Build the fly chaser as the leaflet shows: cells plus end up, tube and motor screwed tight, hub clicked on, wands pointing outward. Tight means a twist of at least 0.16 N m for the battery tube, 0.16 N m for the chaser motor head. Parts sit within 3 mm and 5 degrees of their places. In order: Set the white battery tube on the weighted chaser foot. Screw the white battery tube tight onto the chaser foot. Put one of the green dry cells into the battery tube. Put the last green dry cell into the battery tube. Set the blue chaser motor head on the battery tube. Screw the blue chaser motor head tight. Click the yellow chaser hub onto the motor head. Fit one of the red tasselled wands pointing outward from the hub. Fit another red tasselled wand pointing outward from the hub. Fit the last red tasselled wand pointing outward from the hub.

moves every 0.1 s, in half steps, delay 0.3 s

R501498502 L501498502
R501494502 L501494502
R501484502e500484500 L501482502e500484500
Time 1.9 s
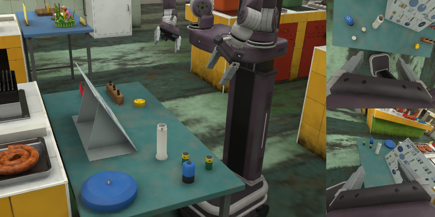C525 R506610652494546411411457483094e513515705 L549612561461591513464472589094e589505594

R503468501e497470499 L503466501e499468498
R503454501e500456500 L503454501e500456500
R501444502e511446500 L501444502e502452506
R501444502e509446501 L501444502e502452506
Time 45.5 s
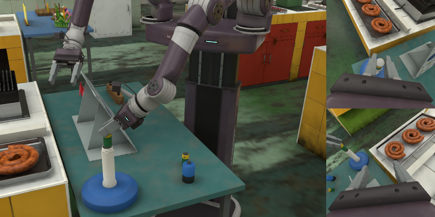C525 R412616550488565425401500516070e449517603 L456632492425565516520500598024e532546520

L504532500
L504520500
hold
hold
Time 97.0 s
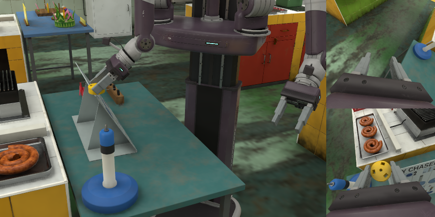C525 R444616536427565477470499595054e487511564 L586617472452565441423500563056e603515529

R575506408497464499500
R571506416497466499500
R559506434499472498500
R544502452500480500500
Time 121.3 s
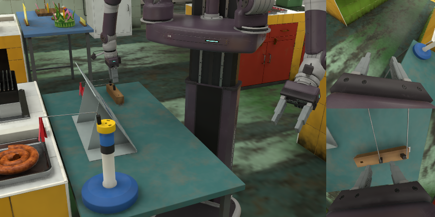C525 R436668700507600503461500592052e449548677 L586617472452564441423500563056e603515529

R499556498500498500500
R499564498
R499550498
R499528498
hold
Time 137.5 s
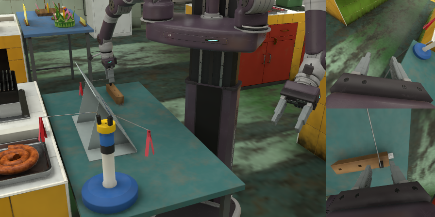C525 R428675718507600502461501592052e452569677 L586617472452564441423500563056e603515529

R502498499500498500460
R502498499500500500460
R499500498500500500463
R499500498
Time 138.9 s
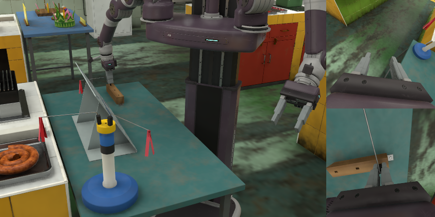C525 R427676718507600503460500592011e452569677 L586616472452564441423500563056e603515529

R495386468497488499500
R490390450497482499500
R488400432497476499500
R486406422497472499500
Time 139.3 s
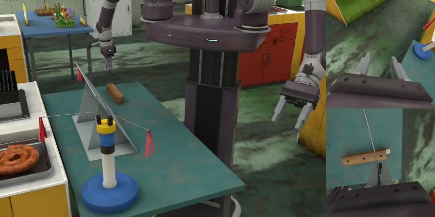C525 R427655717506600504458499591011e450545679 L586617472452564441423500563056e603515529

R486414416497470499500
R485418412497468499500
R486420409497464499500
R485422407498462501500
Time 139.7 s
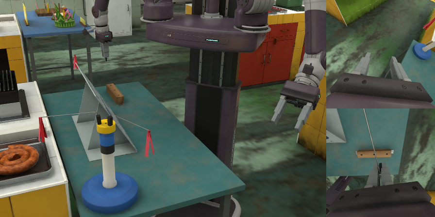C525 R425637706506600505447499585011e448521671 L586617472452564441423500563056e603515529

R486428403496460501500
R487434400496458500500
R487442396497452499500
R488448392497448499500
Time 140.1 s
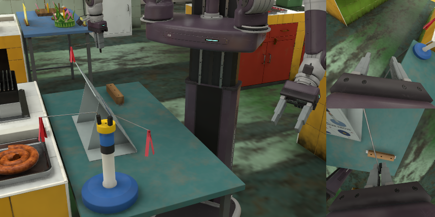C525 R422619686504600506426499567011e447503658 L586617472452564441423500563056e603515529

R491456388496444500500
R492462386496440500500
R496468384496436500500
R497472382496432500500
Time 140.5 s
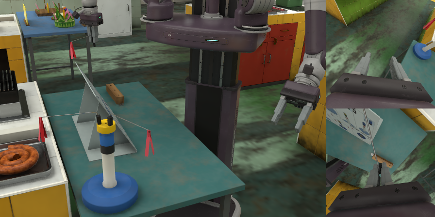C525 R419607665502600507408499539011e449491643 L586617472452565441423500563056e603515529

R501478380496428500500
R503484380496426500500
R507488380495424498500
R510490381495420498500
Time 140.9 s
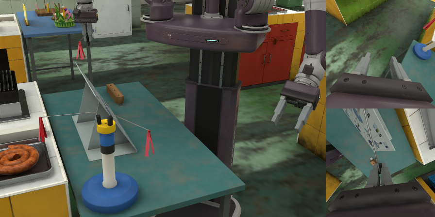C525 R418601644500600507400500501011e452484628 L586617472452565441423500563056e603515529

R514492382495418498500
R518496380495418498500
R520498382495418498500
R523500383495418498500
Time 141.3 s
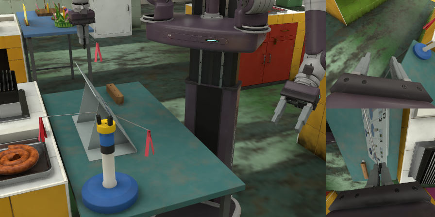C525 R419597616498600505417501444011e454480615 L586617472452565441423500563056e603515529

R527502383495420498500
R532504384497420497500
R536504384497422497500
R537506386497424497500
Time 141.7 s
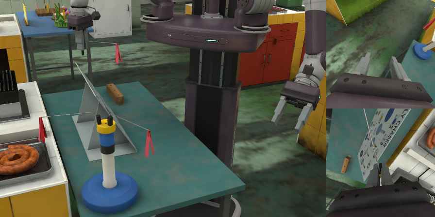C525 R423597592497600503462501407011e457480602 L586617472452565441423500563056e603515529

R541508387497428497500
R544508388497430497500
R547508391497432497500
R550510392497436497500
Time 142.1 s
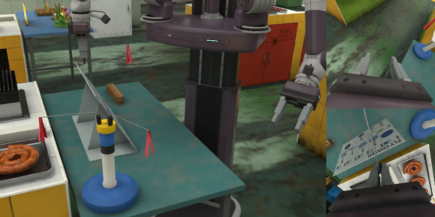C525 R430598568498600501517502401011e460482590 L586617472452565441423500563056e603515529

R552510393497440497500
R553510395497442499500
R555510395497444499500
R555514395499446498500
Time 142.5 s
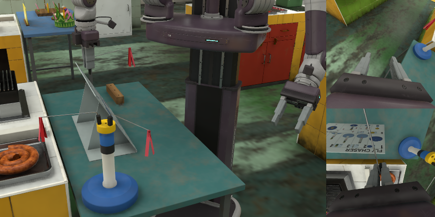C525 R439600545499600500560501420011e463486576 L586617472452565441423500563056e603515529

R551522396499452498500
R547530397499460498500
R541540402497468499500
R533546409497474499500
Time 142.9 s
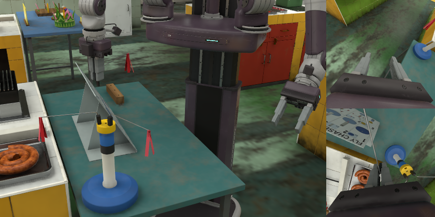C525 R449602526499600500584501446011e469493564 L586617472452565441423500563056e603515529

R522542428497482499500
R515532448496488500500
R509518471496494500500
hold
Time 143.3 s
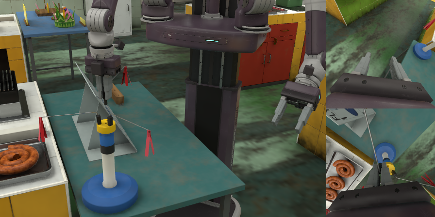C525 R458609505500600502595501470011e473506551 L586617472452565441423500563056e603515529

hold
hold
hold
hold
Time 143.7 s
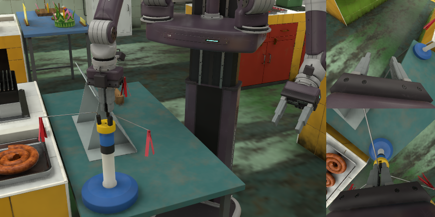C525 R461615495500600500597500477011e474513546 L586617472452565441423500563056e603515529

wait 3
R498498505
R496498508
hold
hold
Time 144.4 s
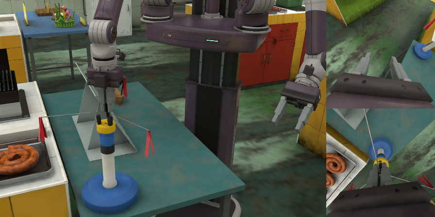C525 R461615495500600500597500477011e474513546 L586617472451565441423500563056e603515529

hold
R501502502
R501508504500502500500
R500512504
R500514504
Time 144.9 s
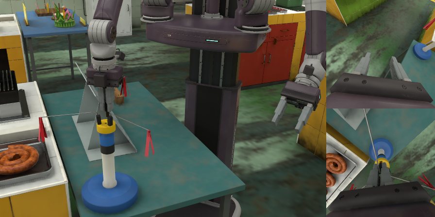C525 R460615496500600500597500477011e474513547 L586617472451565441423500563056e603515529

R500518504
R500520504
R500524504
R500522506
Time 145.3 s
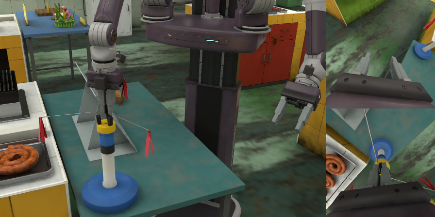C525 R460618496500600500597500477011e474514546 L586617472451565441423500563056e603515529

R500514506
hold
hold
hold
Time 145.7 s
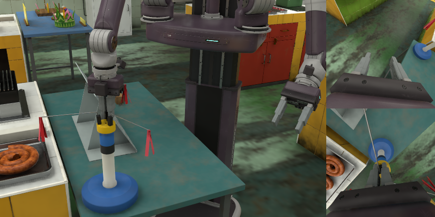C525 R460622496500600500597500477011e474518545 L586617472451565441423500563056e603515529

R498498507502500499515
hold
R499498503
hold
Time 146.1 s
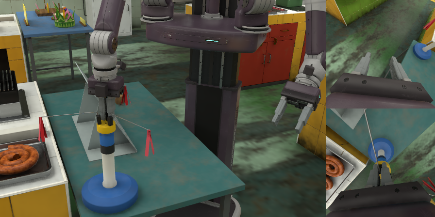C525 R460623496500600499597500477011e474518545 L586617472451565441423500563056e603515529

R501482502
R499452503
R487430511500504500540
R468426529500510500540
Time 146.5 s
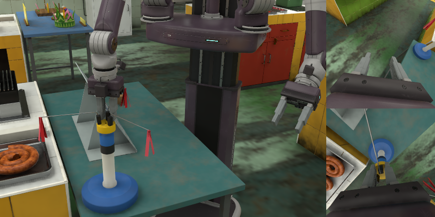C525 R460623496500600500597500477026e473518545 L586617472451564441423500563056e603515529

R449440547500516500524
R431460562500520500500
R423474569502522499500
R423480569502524499500
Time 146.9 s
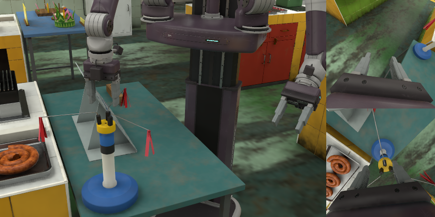C525 R457610500500600500596500472070e473509549 L586617472451564441423500563056e603515529

R434482558502520499500
R449486547500516500500
R469490531501510502500
R487494516
